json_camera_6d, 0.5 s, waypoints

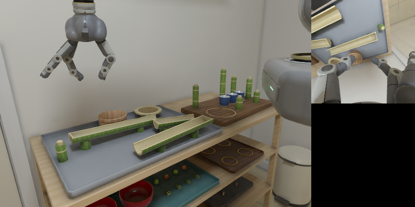R -205 -95 659, -5 88 47, -98 5 -21, 44, tips 0 -35 176, 30 125 157, 0 33 178, -30 125 157. Base. Camera 355, -4 -96 -29
{"arm": {"position": [-0.205, -0.095, 0.659], "rotation": [0.208, 0.467, -0.860, -0.977, 0.052, -0.207], "gripper": 0.044, "thumb": [0.000, -0.035, 0.176], "index": [0.030, 0.125, 0.157], "middle": [0.000, 0.033, 0.178], "ring": [-0.030, 0.125, 0.157]}, "base": [0.000, 0.000, 0.000]}

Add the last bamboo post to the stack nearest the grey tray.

{"arm": {"position": [-0.291, -0.052, 0.595], "rotation": [0.114, 0.478, -0.871, -0.992, 0.015, -0.122], "gripper": 0.045, "thumb": [0.000, -0.035, 0.176], "index": [0.030, 0.124, 0.157], "middle": [0.000, 0.033, 0.178], "ring": [-0.030, 0.124, 0.157]}, "base": [0.000, 0.000, 0.000]}
